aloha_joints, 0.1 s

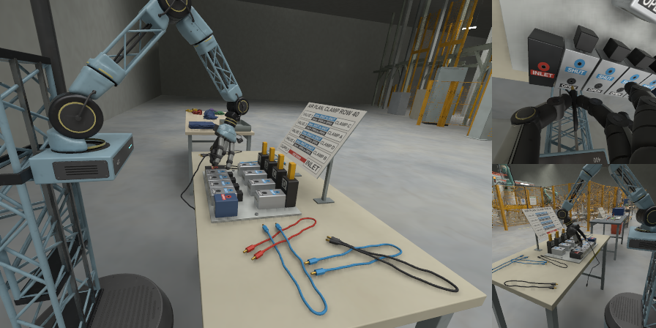R joints -23 36 -3 110 -2 63 98, 527 158 977, -43 -22 -88, 26 -96 12, 5, tips 0 -16 175, 30 95 176, 0 13 177, -30 94 176. Torso joints 554. Base. Camera 377 -852 1309, 27 91 -32, 96 -27 5
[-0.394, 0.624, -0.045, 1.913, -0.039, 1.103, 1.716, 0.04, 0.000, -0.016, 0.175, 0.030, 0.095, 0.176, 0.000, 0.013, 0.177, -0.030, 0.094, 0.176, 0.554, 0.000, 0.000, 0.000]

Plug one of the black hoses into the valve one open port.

[-0.390, 0.650, -0.044, 1.896, -0.031, 1.115, 1.716, 0.00, 0.000, 0.014, 0.158, 0.030, 0.094, 0.176, 0.000, -0.033, 0.146, -0.030, 0.094, 0.176, 0.554, 0.000, 0.000, 0.000]
